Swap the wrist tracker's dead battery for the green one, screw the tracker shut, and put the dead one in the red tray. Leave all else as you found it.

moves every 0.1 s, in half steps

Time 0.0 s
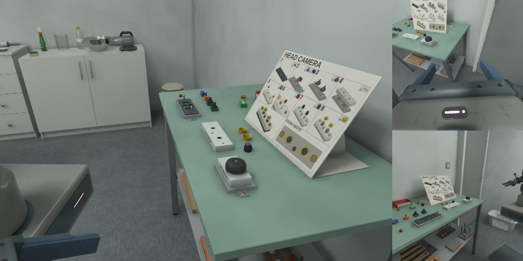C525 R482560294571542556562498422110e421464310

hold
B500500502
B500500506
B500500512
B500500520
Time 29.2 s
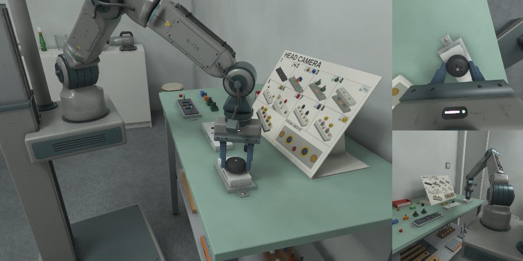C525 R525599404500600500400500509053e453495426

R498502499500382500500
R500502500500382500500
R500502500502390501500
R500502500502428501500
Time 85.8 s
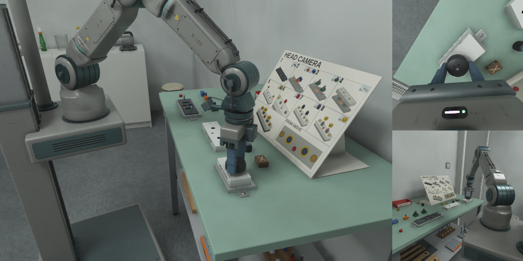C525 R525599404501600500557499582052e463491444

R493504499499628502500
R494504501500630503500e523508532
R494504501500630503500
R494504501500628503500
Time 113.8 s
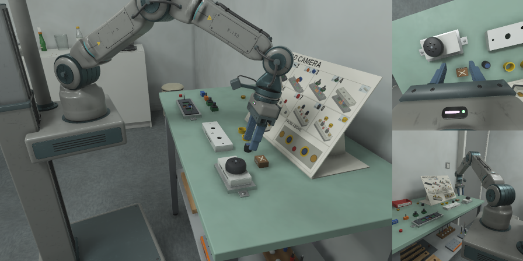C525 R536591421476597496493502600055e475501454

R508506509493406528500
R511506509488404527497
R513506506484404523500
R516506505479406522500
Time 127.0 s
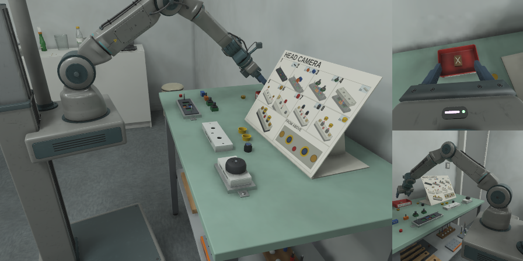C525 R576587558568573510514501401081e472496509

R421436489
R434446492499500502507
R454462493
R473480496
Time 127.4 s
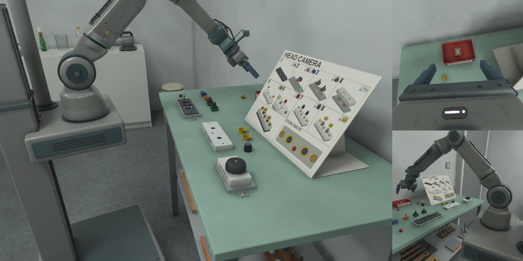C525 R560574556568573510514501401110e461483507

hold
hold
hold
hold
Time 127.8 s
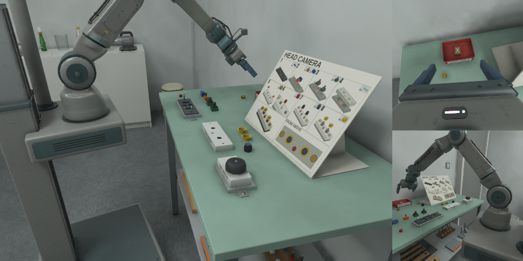C525 R559573556567573510514500401110e460482507

hold
hold
hold
hold
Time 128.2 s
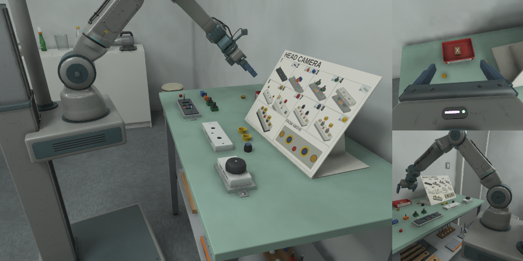C525 R559573555567573510514500401110e460482507

hold
hold
hold
hold
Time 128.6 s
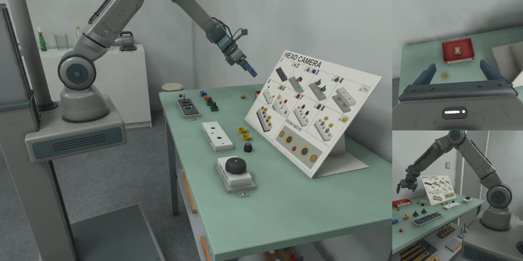C525 R559573555567573510514500401110e460482507

done
